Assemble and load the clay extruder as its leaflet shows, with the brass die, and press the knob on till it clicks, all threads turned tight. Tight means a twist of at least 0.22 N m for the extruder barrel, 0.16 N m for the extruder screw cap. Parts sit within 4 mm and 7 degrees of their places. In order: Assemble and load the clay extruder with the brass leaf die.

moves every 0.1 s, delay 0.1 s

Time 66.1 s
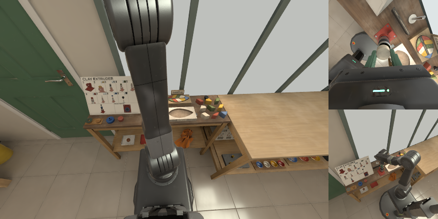C549 R478624386500600500551500586040e487508313

hold
hold
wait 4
R499504499
R499508499
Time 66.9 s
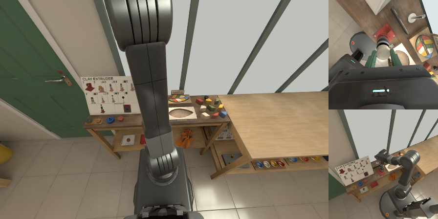C549 R478624386500600500551500586040e487508314

R500510500
R501509499
R501508499
R500507499
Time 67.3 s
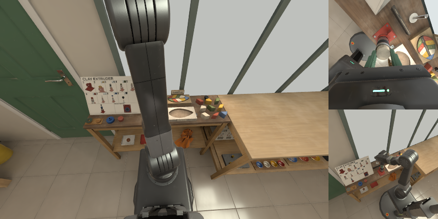C549 R478628386500600500551500586040e486509316

R500504499
hold
hold
R500499500500500500514
hold
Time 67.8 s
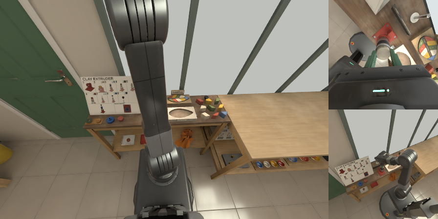C549 R478630386500600500551500586040e485510318

hold
hold
hold
hold
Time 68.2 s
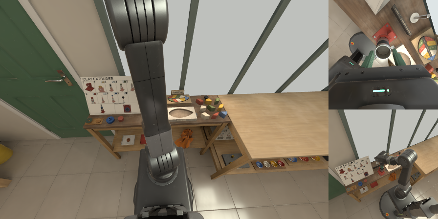C549 R478630386500600500551500586054e485510318

hold
hold
hold
hold
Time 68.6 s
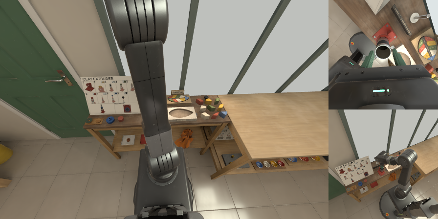C549 R478630386500600500551500586054e485510318

R498493499
R492487498
R474489496500499500500
R457497495500498500500
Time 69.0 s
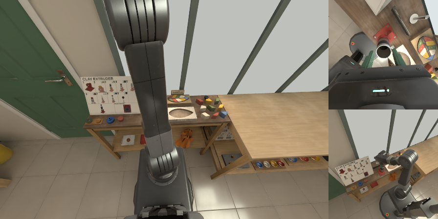C549 R476627386500600500551500586054e486509316

R448508494499498500500
R447518494499497501500
R448526494500497501500
R450530494500497501500
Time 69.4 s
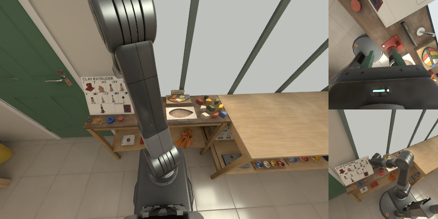C549 R453632384500600500547500588054e474512320

R452533494500497501500
R453535495500497501500
R455538495500497501500
R457540494500498501500
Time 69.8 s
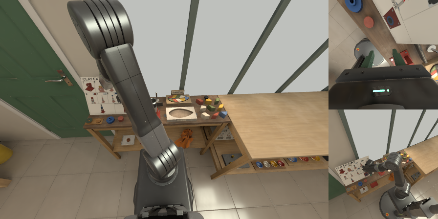C549 R434644382500600500544500590054e463517326

R461540494500498500500
R465537495
R475528497
R485517498
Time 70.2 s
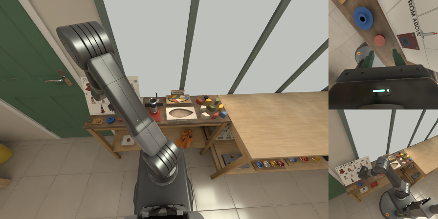C549 R417662379501600499541500591054e446528333

R494507498
R499502499
hold
hold
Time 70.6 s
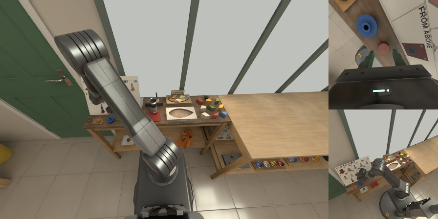C549 R412666379500600500541500591054e441532334

R501499499
hold
hold
R502498499
hold
R501499499
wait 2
R501505499
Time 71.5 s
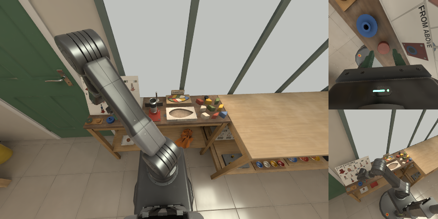C549 R412666379500600500541500591054e442532334

R501510499
R501513499
R501513500
R501511500
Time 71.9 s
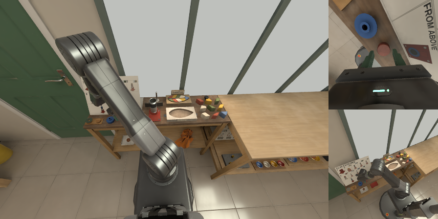C549 R413671379500600500541500591054e439535336

R501508499
R501504499
hold
hold
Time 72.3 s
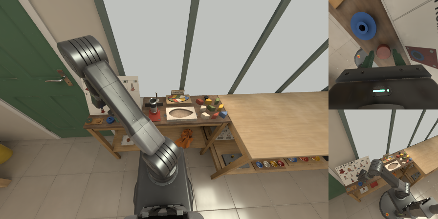C549 R413674379500600500541500591054e438536337

R500499499501500501482
hold
R501499499500500500500
hold
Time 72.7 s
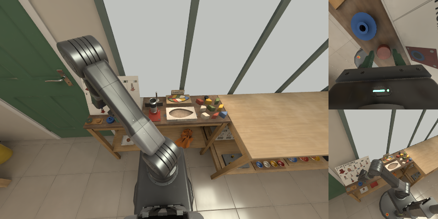C549 R412674379500600500541500591054e438536337

hold
hold
hold
R501500500500500500494
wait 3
R502492499
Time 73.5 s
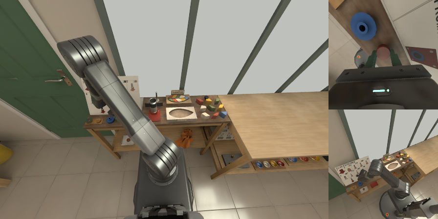C549 R412674379500600500541500591039e438536337

R503482499
R507467500
R513456501
R520450502
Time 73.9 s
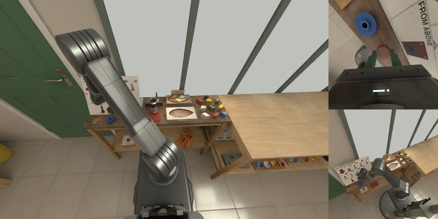C549 R415664379500600500541500591039e442531334

R527450502
R533453502
R537457503
R542461504
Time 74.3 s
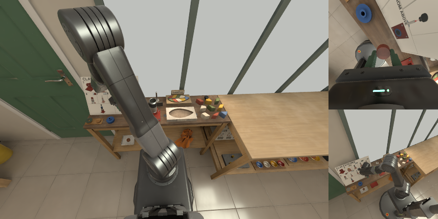C549 R427643380499600500541500591039e458519326

R546465504
R550470504
R552475505
R554480506
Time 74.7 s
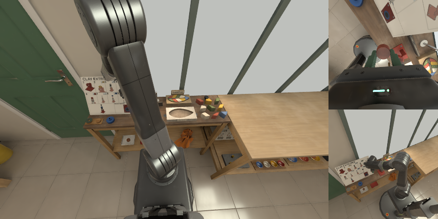C549 R447629382499600500541500591039e474511318

R556486505
R554491505
R550496505
R537500504
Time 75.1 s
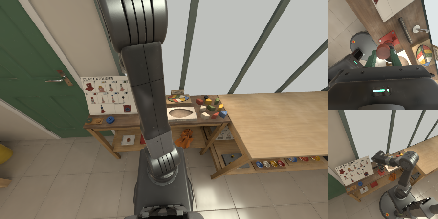C549 R470623385499600500541501591039e484508313

R523503503
R511502501
R503501500
hold
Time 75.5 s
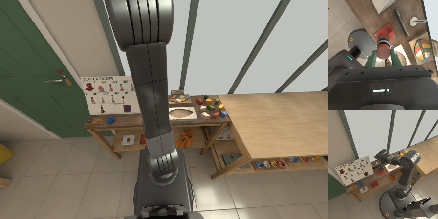C549 R479624386500600500541500591039e487508313

hold
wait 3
R500500500
hold
hold
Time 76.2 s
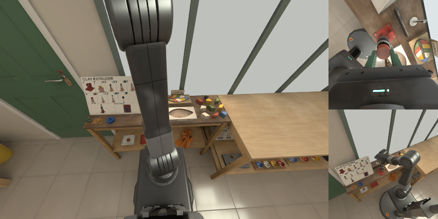C549 R478624386500600500541500591039e487508313

hold
R500504499
R500508499
R500510500
R500509500
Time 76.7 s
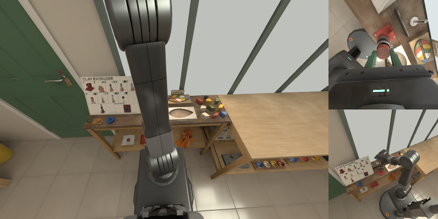C549 R478626386500600500541500591039e486509316

R500509499
R500508499
hold
hold
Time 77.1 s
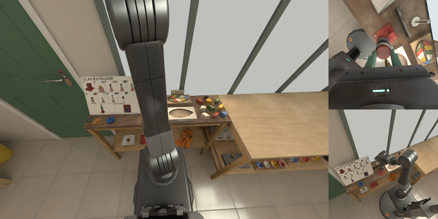C549 R478630386500600500541500591039e486510318

hold
hold
R500500499500500500514
hold
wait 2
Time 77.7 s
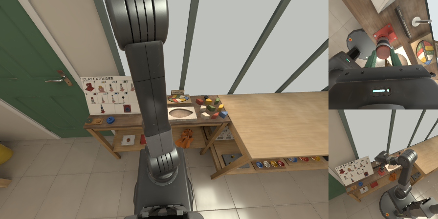C549 R478630386500600500541500591039e485510318

hold
hold
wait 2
R501492502
R501486507500500500479
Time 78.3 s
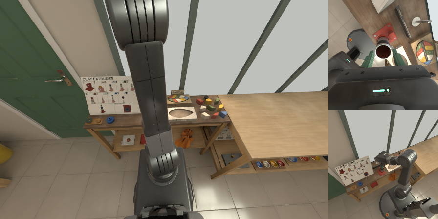C549 R478630386500600500541500591053e486509317

R502487522
R503493539
R503504550500498500500
R503515553501497500500
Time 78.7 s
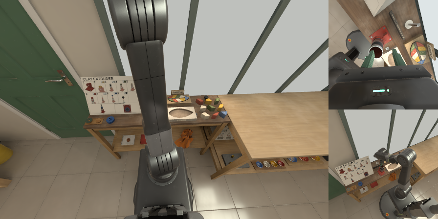C549 R479626396500600500541501591043e485511323

R503523551501496500500
R504527548500496500500
R503529544
R502528539501499500500
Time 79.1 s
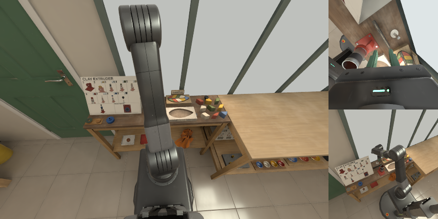C549 R480636421500600499536501593032e482524349

R501522527
R501514516
R501506507
hold
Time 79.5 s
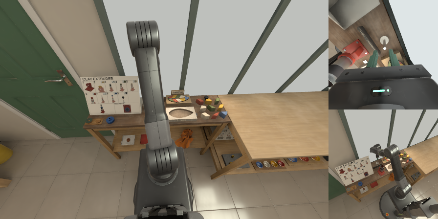C549 R481645431500600499535501594032e481531356

hold
hold
hold
hold
R500506499
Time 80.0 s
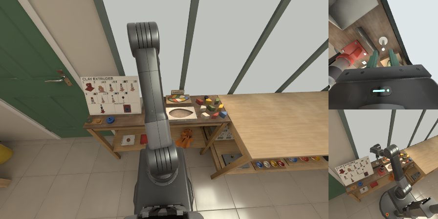C549 R481645432500600500535500594032e481531357

R500513499
R500519499
R500521499
R500518499
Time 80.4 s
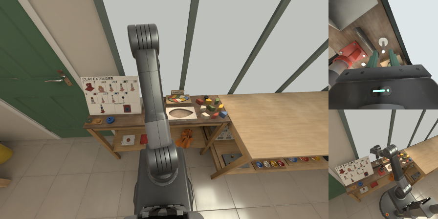C549 R481650432500600500535500594032e480533360

R500514499
R500507499
R501502499
hold
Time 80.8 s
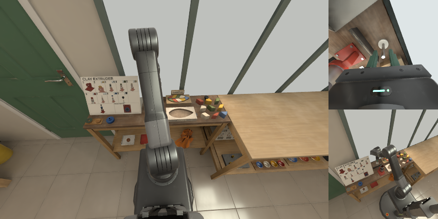C549 R481657432500600500535500594032e479536362

R500499499500500500468
R500499499
hold
hold
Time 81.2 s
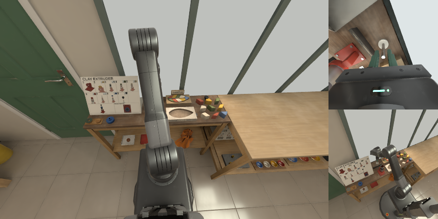C549 R481657432500600500535500594012e479536362

hold
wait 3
R500492498
R500483497
R500470492
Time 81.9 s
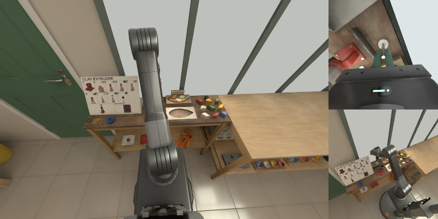C549 R480655431500600500535500594011e480534360

R500459486
R499452480
R499450476
R499451472
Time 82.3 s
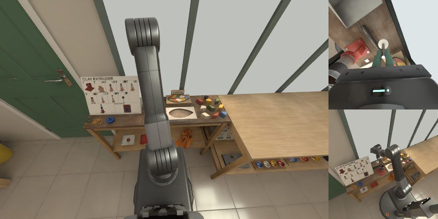C549 R480637425500600500535500594011e482523347

R499453469
R498456466
R498458464
R498461460
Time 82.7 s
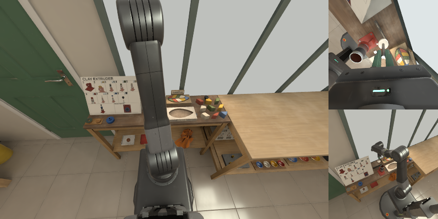C549 R480619413500600500535500594011e484515332

R498466457
R497477455
R497489456
R498500468
